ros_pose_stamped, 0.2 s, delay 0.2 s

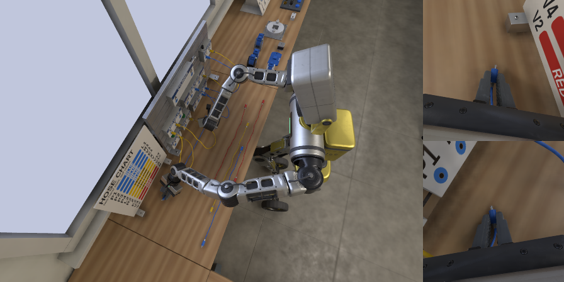R 522 -184 16, 24 -59 -77, -93 -38 0, 12. L 663 312 33, 39 52 -76, 80 -60 0, 12. Base. Camera 329 456 1155, 11 -39 -91, -99 -14 -6
right_pose: {position: {x: 0.5223, y: -0.1843, z: 0.0160}, orientation: {x: 0.780, y: -0.525, z: 0.283, w: 0.190}}
right_gripper: {position: 0.0115}
left_pose: {position: {x: 0.6625, y: 0.3123, z: 0.0329}, orientation: {x: -0.840, y: -0.420, z: -0.308, w: 0.153}}
left_gripper: {position: 0.0115}
base: {forward: 0.0000, left: 0.0000, turn_left: 0.000}

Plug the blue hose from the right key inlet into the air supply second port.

right_pose: {position: {x: 0.5006, y: -0.1696, z: 0.0441}, orientation: {x: 0.786, y: -0.517, z: 0.284, w: 0.183}}
right_gripper: {position: 0.0000}
left_pose: {position: {x: 0.6377, y: 0.3109, z: 0.0624}, orientation: {x: -0.859, y: -0.380, z: -0.311, w: 0.141}}
left_gripper: {position: 0.0002}
